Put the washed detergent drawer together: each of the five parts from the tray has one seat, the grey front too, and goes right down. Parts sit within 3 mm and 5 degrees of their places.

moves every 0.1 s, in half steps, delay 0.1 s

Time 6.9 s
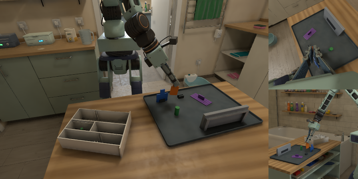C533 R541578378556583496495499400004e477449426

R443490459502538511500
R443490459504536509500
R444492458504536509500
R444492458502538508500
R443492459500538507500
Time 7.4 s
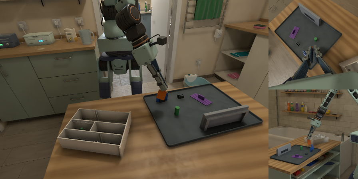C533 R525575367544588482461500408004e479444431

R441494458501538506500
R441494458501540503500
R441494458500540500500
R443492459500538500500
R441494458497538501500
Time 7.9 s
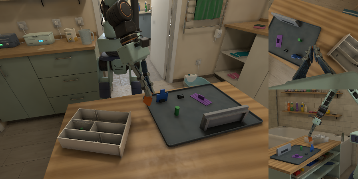C533 R510574356532590469431500428004e480443433

R441494458496538500500
R441494458495538497500
R441494458495538497500
R443496459492538497500
R445496460489538498500
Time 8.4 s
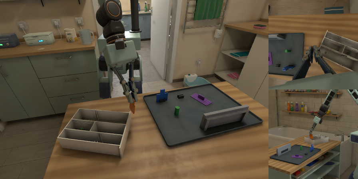C533 R494572344521588457410500457004e479444432

R443498459489538498500
R446498459489536498500
R445500460487536499500
R445498460486536500500
R441494458484536499500
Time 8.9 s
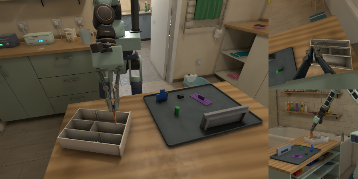C533 R479572334505583444400499490004e470446428

R449500461487532499500
R463506469488526500500
R477510481493518500500
R488506493
R498502499499502502500
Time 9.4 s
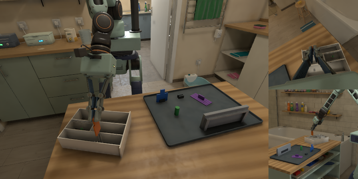C533 R467573325489577437402500517004e457451423

hold
R502502501500500500500
hold
R500500500
hold
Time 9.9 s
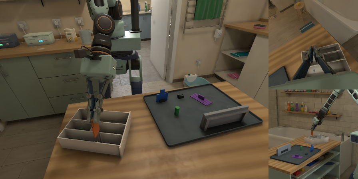C533 R466573325488576436402500519004e457452423

R499500497
R498502496
R499504494
R499504494499500497500
R498506496
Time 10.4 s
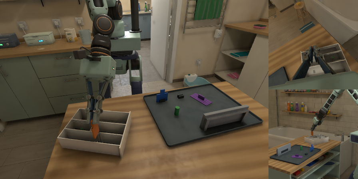C533 R466573324488576436402499518004e457452422

R498508499500500500500
R500510500
R500512500
R500512500
R500510500
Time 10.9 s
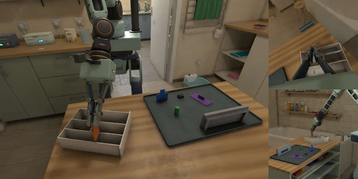C533 R466576324488576437402500518004e456454421

R500510500
R500512500
R500512500
R500510500
R500510500
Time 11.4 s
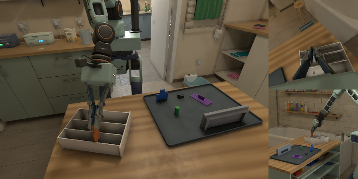C533 R466579324488576436402500519004e455456419

R500510500
R500512500
R500512500
R500510500
R500510500
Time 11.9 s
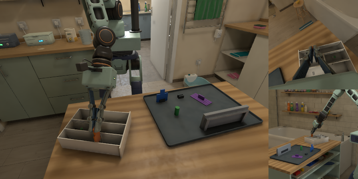C533 R466582324488576436402500519004e454458417

R500510500
R500512500
R500510500
R500510500
R500510500
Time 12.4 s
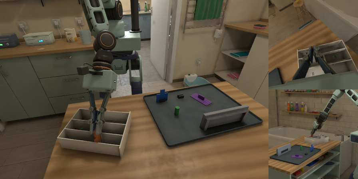C533 R466585324488576436402500518004e453461416

R500512500
R500512500
R500510500
R500510500
R500510500
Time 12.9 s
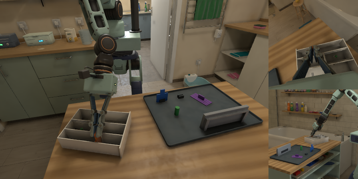C533 R466588324488576436402500518004e452463414

R500510500
R500510500
R500512500
R500502500
hold
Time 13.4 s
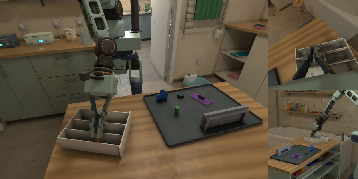C533 R466589324488576436402500519004e451464414

hold
hold
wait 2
R500502500500500500514
hold
hold
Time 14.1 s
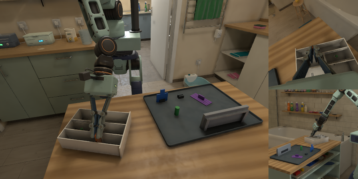C533 R466589324488576436402500519004e451464414

hold
hold
hold
R500490500
R500480500
R502468501
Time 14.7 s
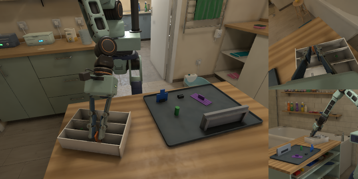C533 R466589324488576436402500519020e451464414

R503462502500498500500
R518468509503488499500
R534482517503476499524
R550490522503468499500
R557496529504464500500
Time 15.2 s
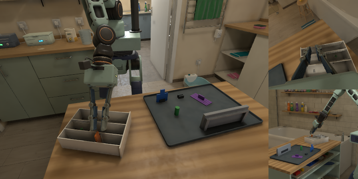C533 R470581325494577436400500509020e452457419

R562498530504462500500
R562500530504462500500
R558502527504464500500
R560502528504462500500
R562504530504462500500
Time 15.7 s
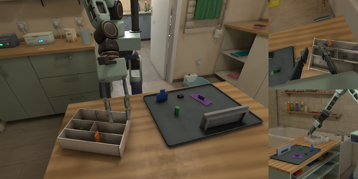C533 R484580332513579440402500479044e449455421

R562504530504462500500
R562504530503462502500
R559504530503462502500
R559506530504462500500
R560506528504462500500
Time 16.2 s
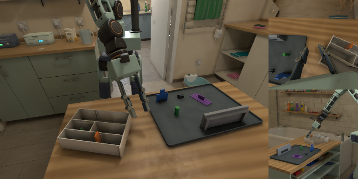C533 R502581341532581452417499443044e449456421

R560506528502462501500
R559506530502464501500
R559508530503464502500
R559510530502462504500
R560510528502462504500
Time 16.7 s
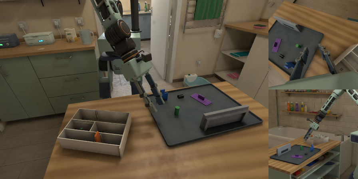C533 R518583349545583468442500419044e453458418

R557510529502464504500
R556514528501464503500e522520481
R552516526501464503500e520524480
R539516520502472501500
R523516512502482501500
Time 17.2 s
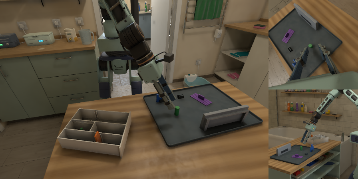C533 R534586357550585485473499404044e461462413

R508510505500492500500
hold
hold
hold
R507510497
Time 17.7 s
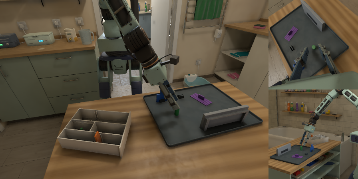C533 R537589359551585490482500402044e463465412

R515520495
R517524496
R513522499
R506512499
R503504499
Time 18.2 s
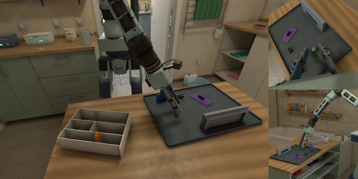C533 R540593358551585490481500402044e465468409

hold
R500500500500500500460
R500500500500500500460
R500500500500500500460
R500500500500500500467
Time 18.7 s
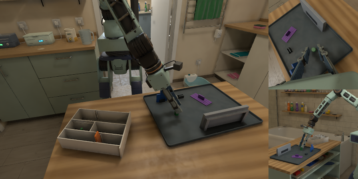C533 R540594358551585490481500402026e465469409

hold
hold
hold
hold
R500490500
R498480499500502500500
